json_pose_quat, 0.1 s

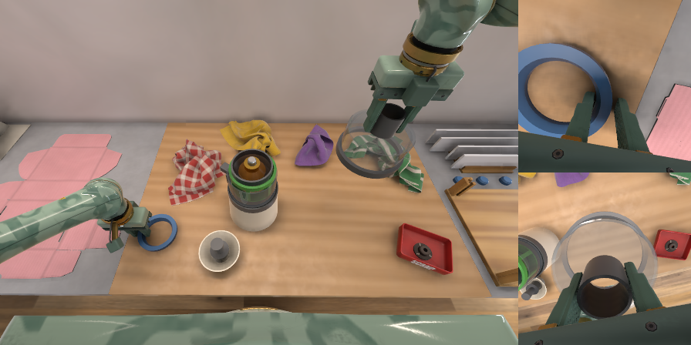R 439 -238 363, 1 0 -100, -6 -100 0, 48. L 361 349 12, 0 0 -100, -2 100 0, 26. Base. Head 0 54. Camera 114 0 662, 58 0 -81, 0 -100 0
{"right": {"position": [0.439, -0.238, 0.363], "rotation": [0.000, -1.000, 0.028, -0.004], "gripper": 0.048}, "left": {"position": [0.361, 0.349, 0.012], "rotation": [0.000, 0.010, -1.000, -0.002], "gripper": 0.026}, "base": [0.000, 0.000, 0.000], "head": [-0.002, 0.950]}

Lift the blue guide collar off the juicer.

{"right": {"position": [0.439, -0.239, 0.364], "gripper": 0.037}, "left": {"position": [0.361, 0.346, 0.022], "rotation": [0.000, 0.010, -1.000, 0.000]}}
